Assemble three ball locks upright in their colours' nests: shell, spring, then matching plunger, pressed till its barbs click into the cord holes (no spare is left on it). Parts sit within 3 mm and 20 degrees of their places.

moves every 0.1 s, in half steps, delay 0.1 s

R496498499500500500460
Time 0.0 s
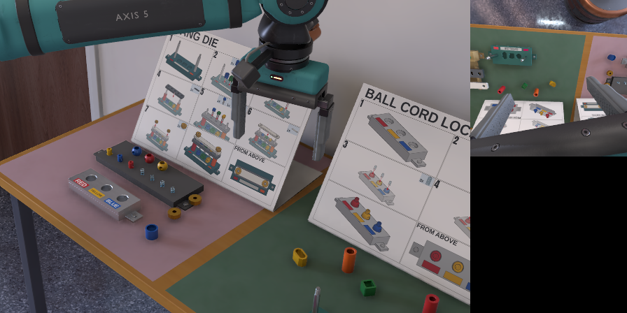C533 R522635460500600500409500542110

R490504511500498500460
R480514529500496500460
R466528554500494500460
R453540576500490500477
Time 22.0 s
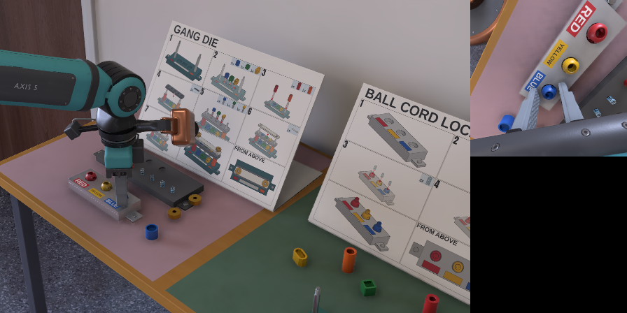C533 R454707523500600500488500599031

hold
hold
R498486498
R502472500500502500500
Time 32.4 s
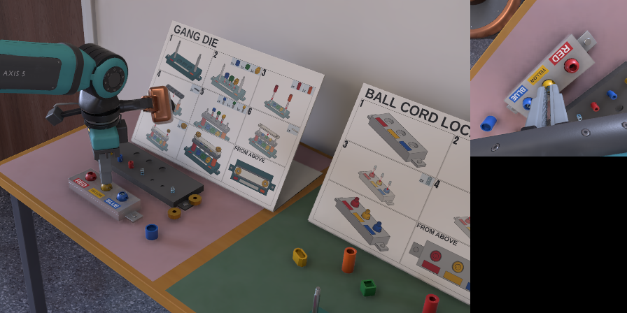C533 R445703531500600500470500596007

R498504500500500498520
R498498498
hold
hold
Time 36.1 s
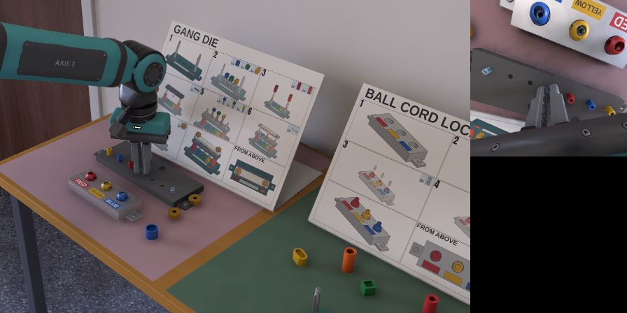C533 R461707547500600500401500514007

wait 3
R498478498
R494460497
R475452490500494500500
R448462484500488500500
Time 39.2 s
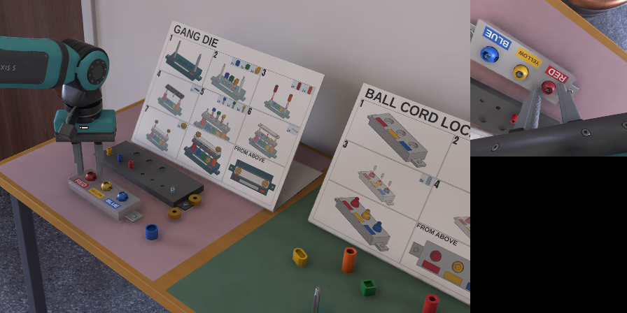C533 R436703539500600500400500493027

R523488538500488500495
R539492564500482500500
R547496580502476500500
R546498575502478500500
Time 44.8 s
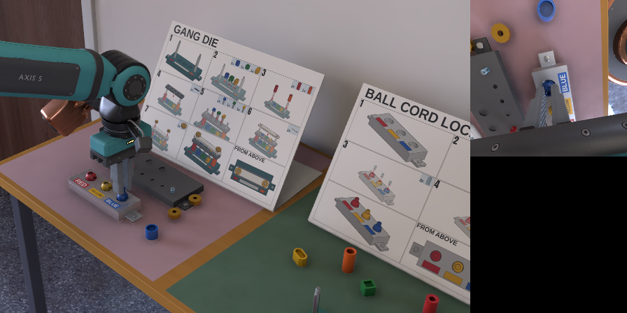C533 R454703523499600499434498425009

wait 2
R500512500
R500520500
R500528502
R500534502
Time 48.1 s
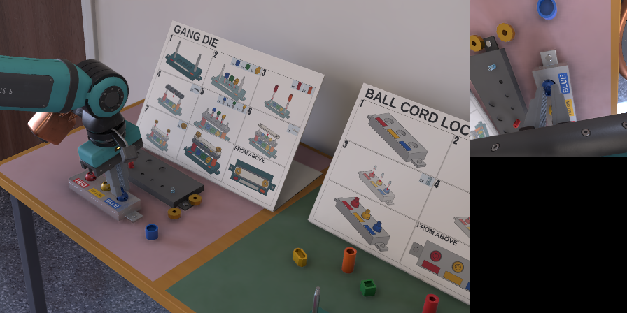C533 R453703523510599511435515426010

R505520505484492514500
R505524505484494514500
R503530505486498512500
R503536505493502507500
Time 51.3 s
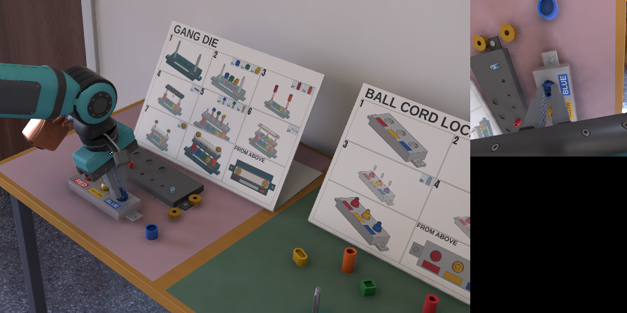C533 R453703523518597516436524427010

R510534512498492500500
R511528510493486503500
R511524510489482506500
R511522510489484508500
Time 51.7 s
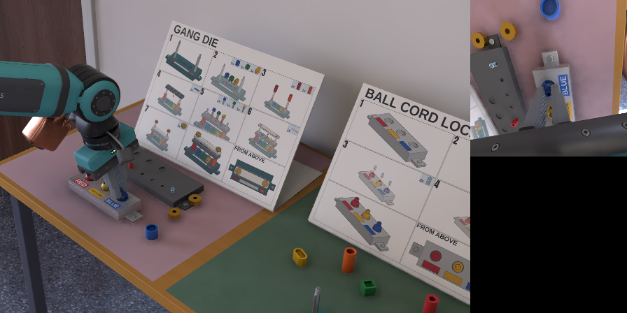C533 R453703522515598513440520423010

R509522509491496509500
R509522509493512509500
R509522507495526509500
R507522507497532510500
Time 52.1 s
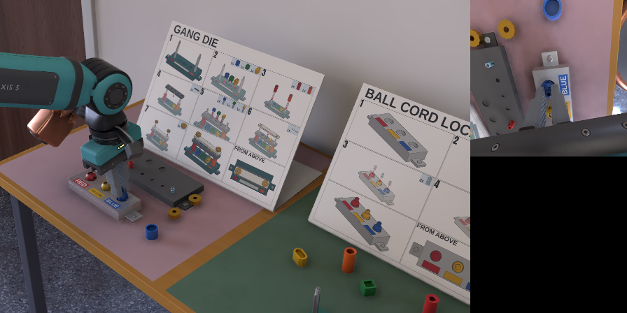C533 R453703523507600506438509422010

R507524507499524506500
R507524507499516504500
hold
hold
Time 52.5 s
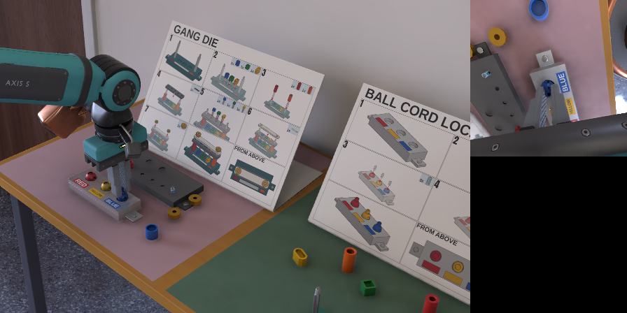C533 R454703523502600502428503431010

hold
R507520505500494498500
R507516507500486498500
R509512507500478498500
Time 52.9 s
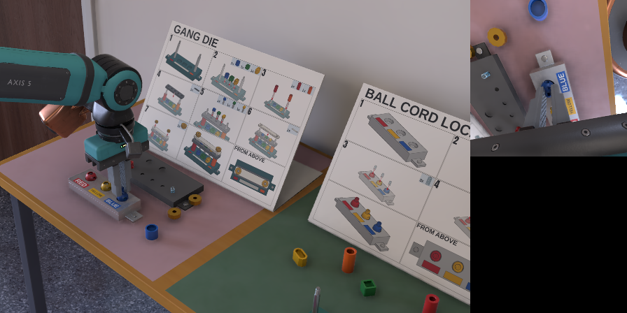C533 R454703523502600502429502430010

R507510507502478498500
R507510507503484496500
R507512507
R507518507503500496500
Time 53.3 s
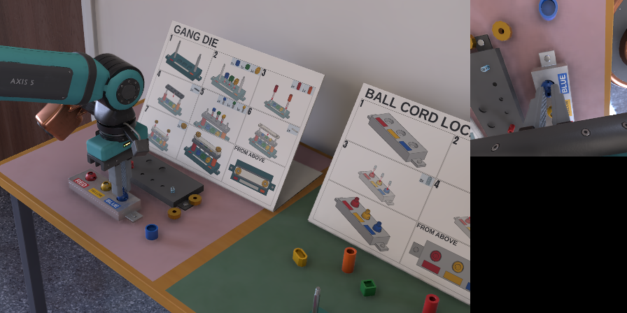C533 R454703523501600500437501422010

R507524505504506499500
R505532505
R505538505502506498500
R503542505
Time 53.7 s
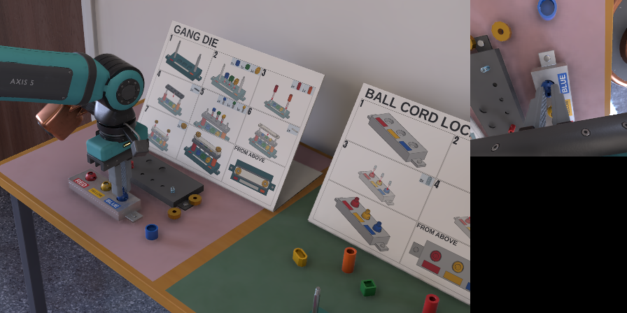C533 R454703523501600501436501423010

R503544505500502500500
hold
hold
R502528502
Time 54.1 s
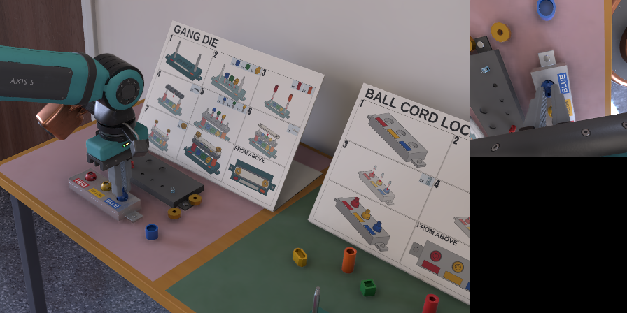C533 R454703523501600500435501424010

R500512500
R498506500
R498500498500500500540
hold
R498498498
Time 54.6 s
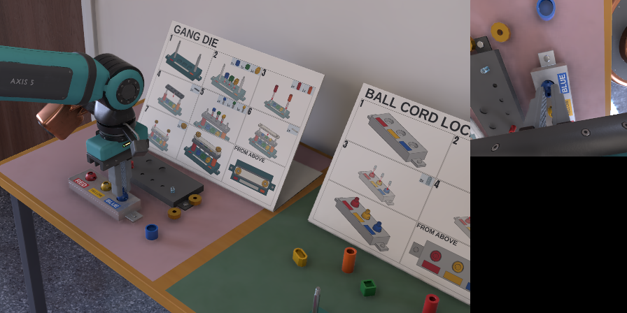C533 R454703523501600500435500424018

hold
hold
R498496500
hold
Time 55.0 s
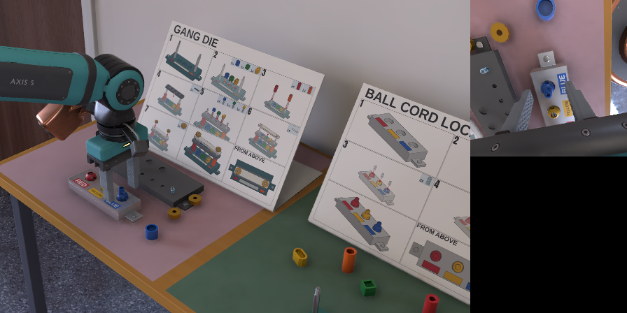C533 R454703523501600500435501424050

hold
R498498500500516500475
R498498500500532502467
R498498500500542502500
R498498498500540500492
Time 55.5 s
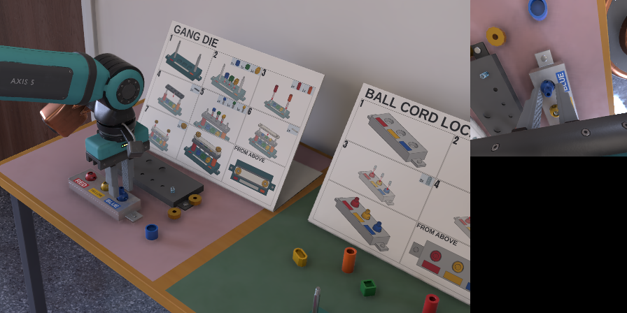C533 R453703523500600500426500433017

R498498498500528500500
R498498498500516500500
R500498500500508500500
hold
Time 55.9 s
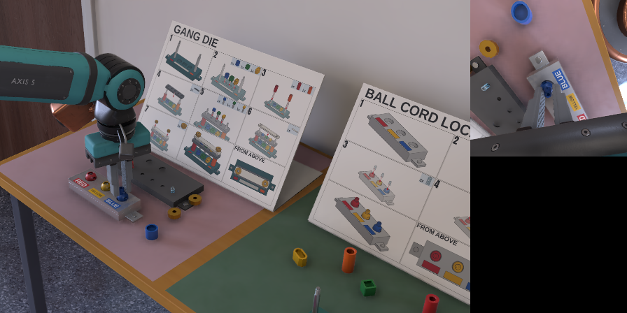C533 R453703523500600500416500446014

hold
R498498498500500500486
hold
hold
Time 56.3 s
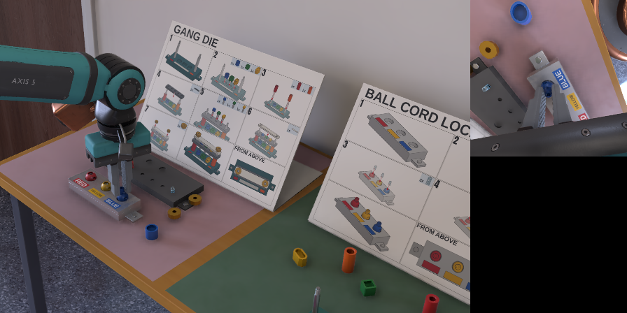C533 R454703523500600500415500447010

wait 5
R500498498497498510500
R500496498489498519500
R502498500484500528500
R502498500481500532500
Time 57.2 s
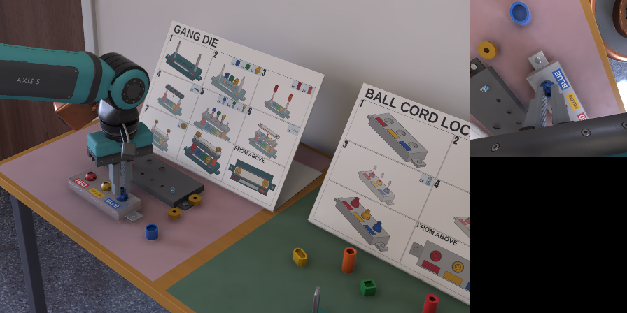C533 R454703523495600497416494447010

R502500500484500528500
R502498500489500523500
hold
hold
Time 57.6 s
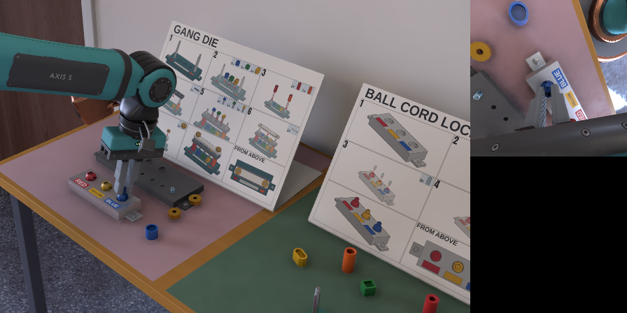C533 R454703523477596487418474448010

R498500498498500500500
hold
hold
R498498500
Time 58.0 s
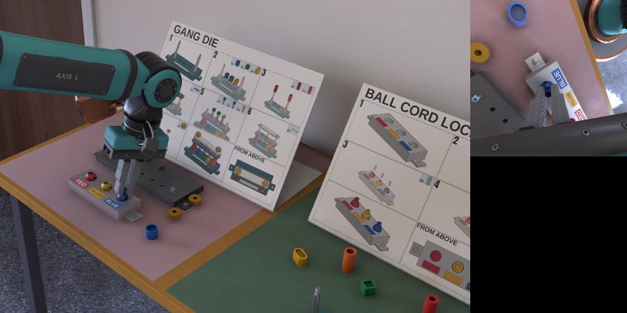C533 R454703523475596486419471449010

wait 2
R500500500
R502504500502500498500
R506512503505500495500
R508516503508500487500
R510520503511500479500
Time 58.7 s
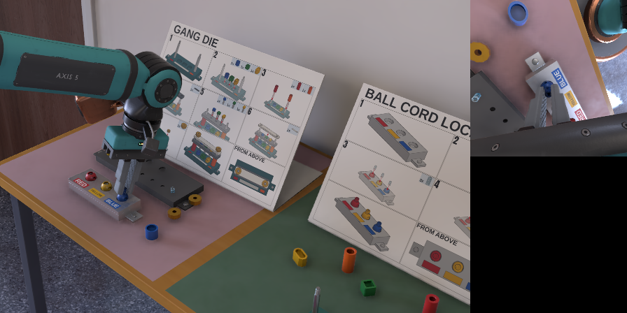C533 R454703523475596486419472449010

R509522505516500472500
R509522505519500468500
R511522506519500466500
R511520506519500468500
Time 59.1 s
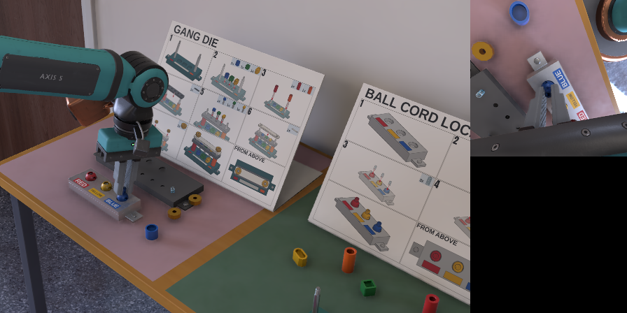C533 R454704523487599492416484448010

R513520506516500472500
R513520506513500478500
R515520506511500481500
hold
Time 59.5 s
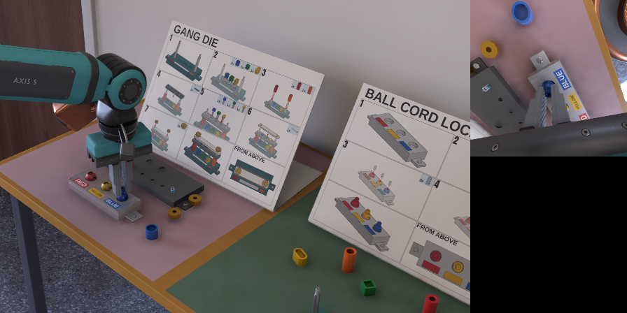C533 R454704523500600500415500447010

hold
hold
R510514503498500502500
R504510501492500511500
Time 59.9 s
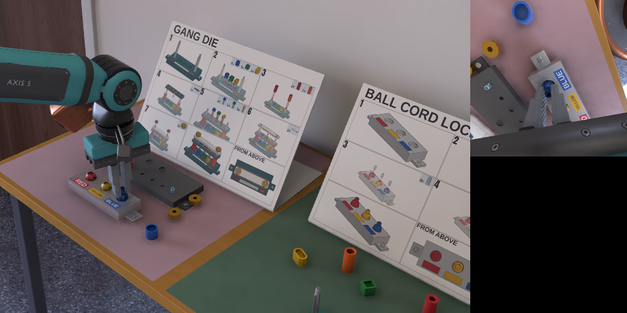C533 R454704523503600502415503447010

R502504500487500522500
R500498498484500526500
R502498498484500530500
R502498498484500528510
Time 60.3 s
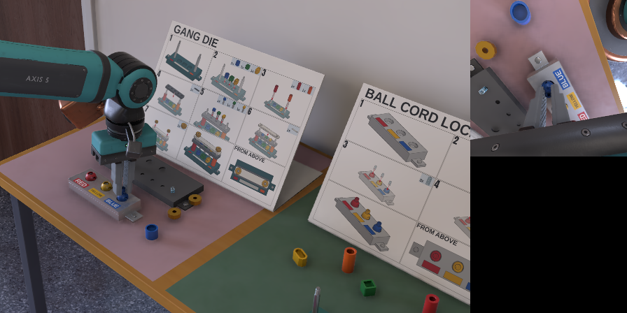C533 R454704523490599494416488447010

R502500498489500521500
R500502498492500511500
R498502498
R496504499
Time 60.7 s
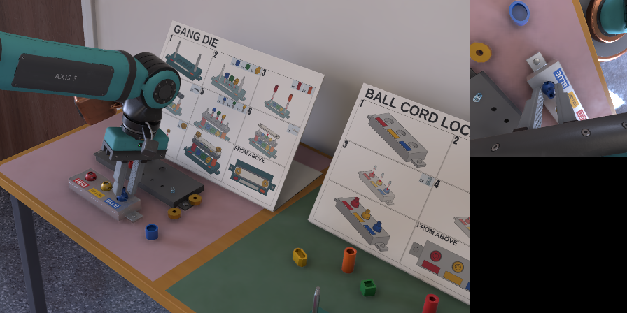C533 R455704523476596487419472449020

R498506500500500502490
hold
hold
R496506499500500500494
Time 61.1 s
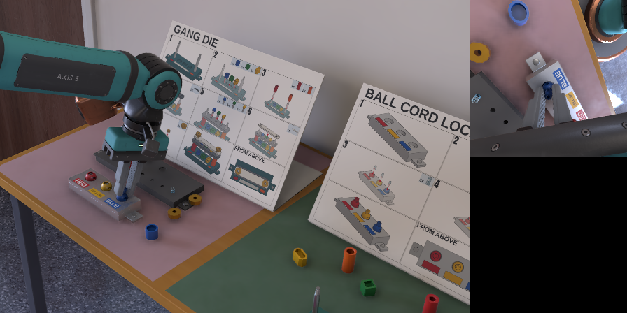C533 R454704523475596486419471449012

R496506499500500498494
R498506500500500498495
R498506498500500500495
R496506497500500500495
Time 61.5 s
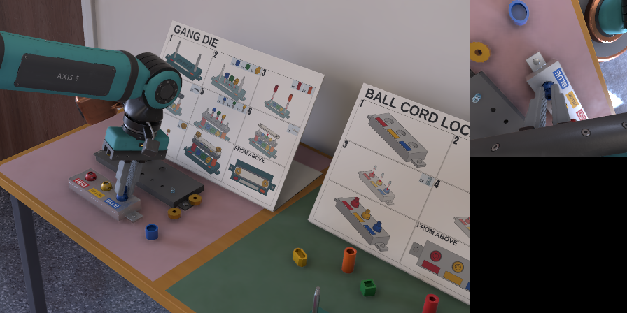C533 R454704523475596486419472449010

R496506497
hold
hold
hold
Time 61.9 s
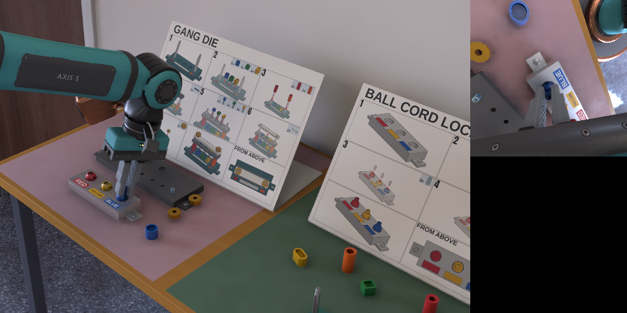C533 R454704523475596486419471449010

hold
R496504497505500491500
R496504497511500483500
R494502497516500474500
R494502497516500472500
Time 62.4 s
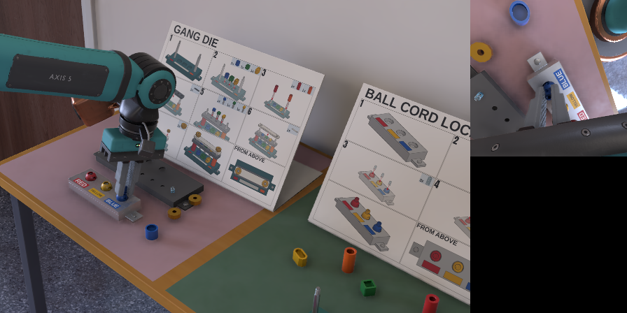C533 R455704523482598490417479448010

R494502497516500472500
R493502495516498474500
R493502495513494480500
R493502495508488485500
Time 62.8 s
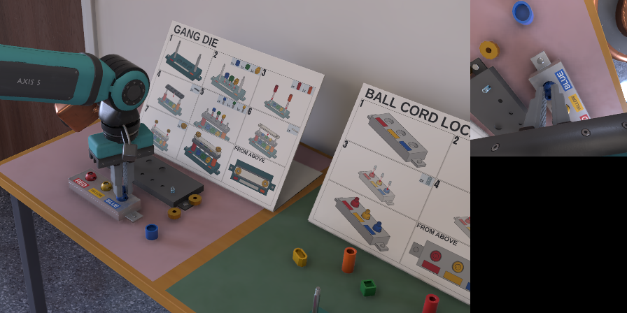C533 R454704523500600500416500446010

R493502495503482492500
R493502493500480498500
R495502493497490504500
R495502493495502507500
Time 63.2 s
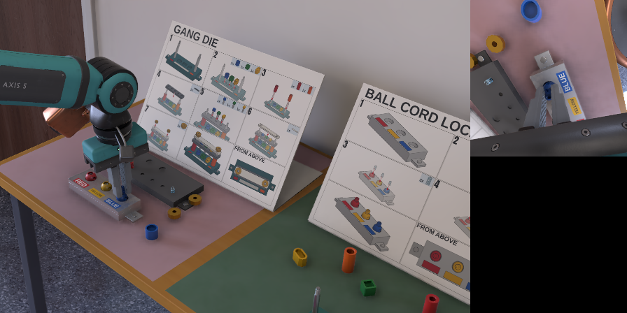C533 R454704523506600504422507438010

R495504495
R495504495497504504500
hold
hold
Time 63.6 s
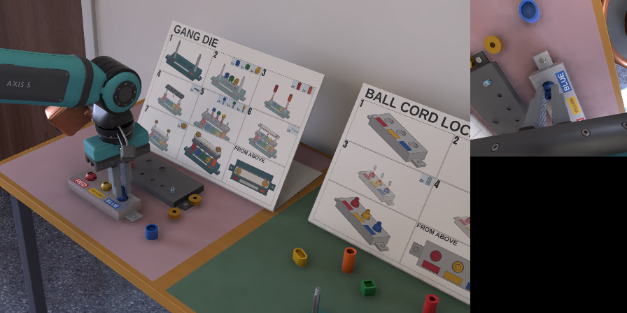C533 R454704523503600503420504440010

R496502497495500503500
R498500500495500505500
R500498500495500505500
R500496500497500504500
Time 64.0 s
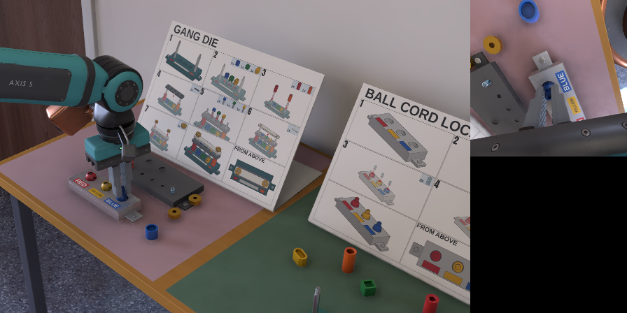C533 R454704523501600501420502440010

R500494500
R498492500
R498494498
hold
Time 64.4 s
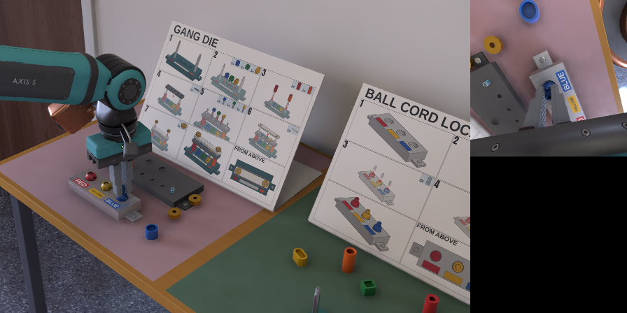C533 R454703523500600500420500440010

hold
hold
R498492500
R500488502
R512486514
